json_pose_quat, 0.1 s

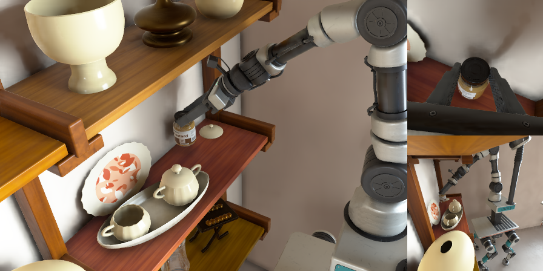R 581 -21 1179, 75 16 -64, 21 -98 0, 53. Camera 12 817 1826, 42 -70 -58, -87 -48 -6
{"arm": {"position": [0.581, -0.021, 1.179], "rotation": [0.045, -0.901, -0.095, -0.420], "gripper": 0.053}}

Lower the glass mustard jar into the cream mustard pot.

{"arm": {"position": [0.581, -0.021, 1.180], "rotation": [0.045, -0.901, -0.094, -0.421], "gripper": 0.048}}
